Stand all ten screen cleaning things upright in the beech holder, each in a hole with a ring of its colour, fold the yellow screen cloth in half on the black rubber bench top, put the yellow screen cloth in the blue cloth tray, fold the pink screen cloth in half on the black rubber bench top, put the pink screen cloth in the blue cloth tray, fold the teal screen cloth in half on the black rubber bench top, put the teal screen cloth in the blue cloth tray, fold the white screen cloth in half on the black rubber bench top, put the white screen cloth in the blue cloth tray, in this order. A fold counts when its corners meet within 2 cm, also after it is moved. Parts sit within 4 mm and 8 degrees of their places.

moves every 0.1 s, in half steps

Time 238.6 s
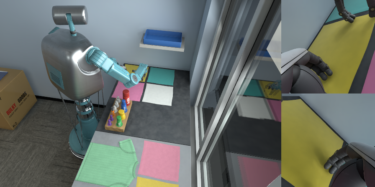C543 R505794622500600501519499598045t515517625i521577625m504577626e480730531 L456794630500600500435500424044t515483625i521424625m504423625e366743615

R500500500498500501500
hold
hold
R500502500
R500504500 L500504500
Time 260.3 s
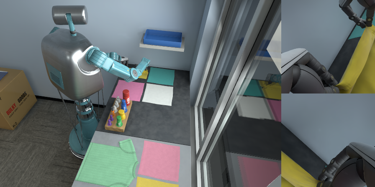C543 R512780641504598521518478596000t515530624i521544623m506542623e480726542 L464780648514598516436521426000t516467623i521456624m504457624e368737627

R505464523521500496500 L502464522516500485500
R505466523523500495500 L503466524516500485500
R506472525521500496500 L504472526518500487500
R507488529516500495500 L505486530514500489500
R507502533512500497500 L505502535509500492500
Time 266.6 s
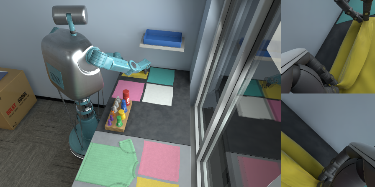C543 R512792642502600508519492598000t515530624i521544623m506542623e477719556 L465792649500600500435501424000t516467623i521455624m504457624e375733627

R495502482494500502500 L495504482
R495502482494500502500 L495504482
R495502482494500502500 L494504480
R497504483494500502500 L495502482
R498504485494500502500 L496502486
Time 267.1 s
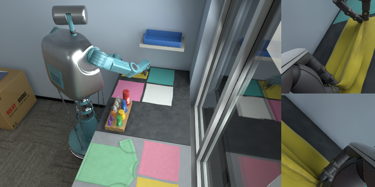C543 R511793636500600502519498598000t515530624i521544623m506542623e480721551 L464793644500600500435501424000t516467623i521455624m504457624e374735625

R500502488 L497502488
R499500491498500501500 L497502492
R500500496498500501500 L498502494
hold
hold
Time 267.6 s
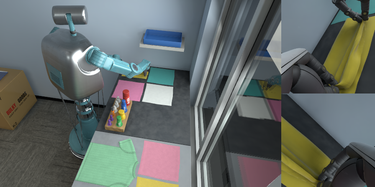C543 R511793635500600500519500598000t515530624i521544623m506542623e480721550 L463793642500600500435501424000t516467623i521455624m504457624e374736624

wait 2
R501500502
R502500506
R503500508502498499500
R502500511503498498500 L498502501
R503502512503500498500
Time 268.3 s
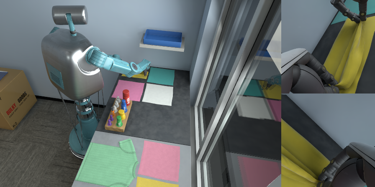C543 R511793637500600501518498598000t515530624i521544623m506542623e479720551 L463793642500600500435501424000t516467623i521455624m504457624e374736624

R503500512
R504500510502500499500 L500502500
R503500505
R502500503
hold
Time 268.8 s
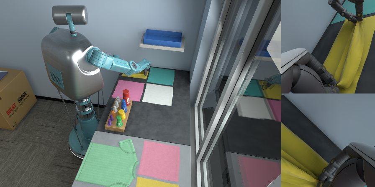C543 R512793639501600503518497598000t515530624i521544623m506542623e478719555 L463794642500600500435501424000t516467623i521455624m504457624e374736624

hold
R500502500
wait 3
L498502501
hold
R500502500 L498504501
L500504500
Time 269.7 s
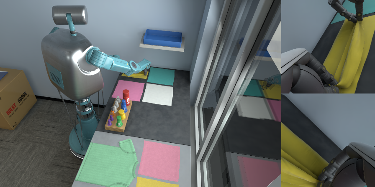C543 R511794639501600503518497598000t515530624i521544623m506542623e478719555 L463794642500600500435501424000t516467623i521455624m504457624e374736624

L500504500
L500504500
R500502500
R500504500 L500504500
hold
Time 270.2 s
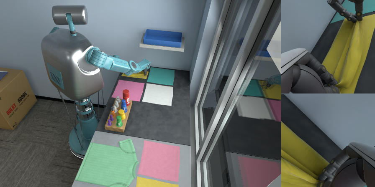C543 R511794639501600503518497598000t515530624i521544623m506542623e478719555 L463795642500600500435501424000t516467623i521455624m504457624e374736624

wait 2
R502502499t502523492i498489495m499497498 L496502498t501481493i498512494m501502498
R501502497t501512496i500504500m498508501 L492502495t500492497i499498499m500491500
R500500496t500498500i501520502m498521502 L491502494t499505501i500484502m500479502
R501500494t500494500i501524502m499524502 L491502494t499510502i501478501m500476502
R500500496t499490501i499523501m498520501 L490502492t499513502i500479500m500480501
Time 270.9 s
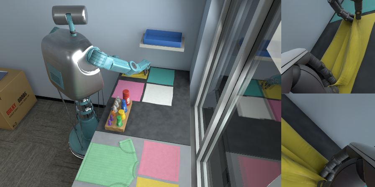C543 R512794638501600503518497598006t516533623i521553624m505554624e478720554 L462795641500600500435500424005t516466623i521447625m504444624e373737623

R497500495t500493501i499512500m499511501 L490500492t500508501i500482499
L490500492t500505500i500488499m500494500
R500502496i501500500 L491500494i500498500m500499500
R498502494i500499500 L493500493t500504501i500503501
R498502494 L491502494t500496500i500500501
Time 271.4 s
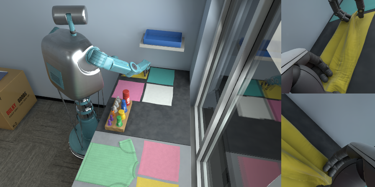C543 R511794637501600503518497598031t515524624i521570625m504569625e479721552 L460795639500600500435500424033t515476624i521427625m504429625e370738623

R498502497 L491502494t500490499i500502500m500501500
R498504497 L490504492t501485497i500504499m500503499
L494504494
R501502497 Lt500494499m500503500
R500502500 L499502498t500501500i500501500
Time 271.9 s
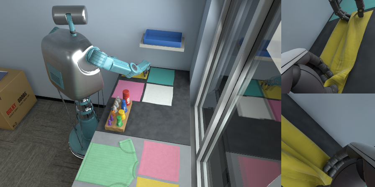C543 R511795636501600503518497598031t515524624i521569625m504569625e479721551 L458795638500600501435501424016t516462622i521431624m504432624e368739623

R500504500 Lt499504502i500499501m500500501
L499504498t499504501
Rt500501500 Lt500504501i500498500
L500504500i500499500m500501500
Rm501500500 Lt500502501i500498500
Lt500502501
R500500500
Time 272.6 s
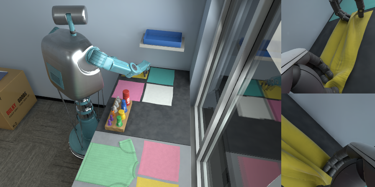C543 R511795636501600503518497598030t515524624i521569625m504569625e479721551 L458795638500600501435501424020t515467623i521430625m504432625e368739622

R500500500502500499500t500501500
R500498500504500500500 Lt500503501
R500492500506500501500
R501486502507500500500m499500500
R501480502511500498500
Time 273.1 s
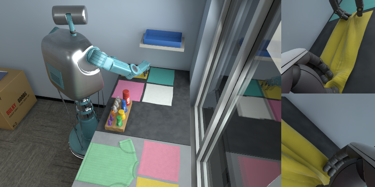C543 R511793636501600507518493598030t515525624i521569625m504569625e480722548 L458795638500600501435501424021t515467624i521429625m504433625e368739623

R501478502515500498500
R503480501518500495500
R502484503521500496500
R502486503521500496500
R502488503521500496500
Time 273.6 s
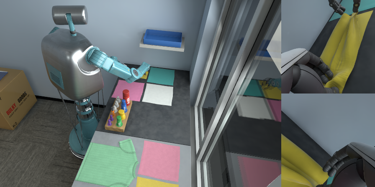C543 R512788637504597524518475595030t515525624i521569625m504569625e481725540 L458795638500600501435501424021t515467624i521429625m504433625e368739623

R502492503518500495500
R500494504515500498500
R501496502511500498500
R501498502506500498500
hold
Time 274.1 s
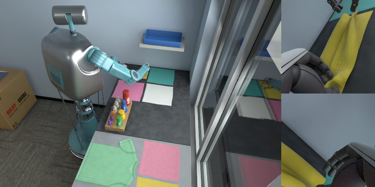C543 R512787639506594534517465592030t515525624i521569625m504569625e481727537 L458795638500600501435501424021t515467624i521429625m504432625e368739623

R500500500
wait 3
R500502500
R500504500
R497508499
R494514499
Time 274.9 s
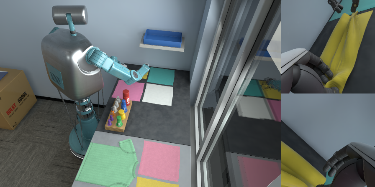C543 R512787638506594534517465592030t515525624i521569625m504569625e480728537 L458795638500600501435501424021t515467624i521429625m504433625e368739623

R494518499
R496520500500502500500
R498518504
R500514507
R503508508
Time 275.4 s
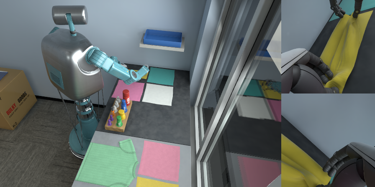C543 R511792639506594534518465592030t515525624i521569625m504569625e478728539 L458795638500600501435501424021t515467624i521429625m504433625e368739623

hold
R501502502
hold
hold
Rt500499500
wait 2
R500502500
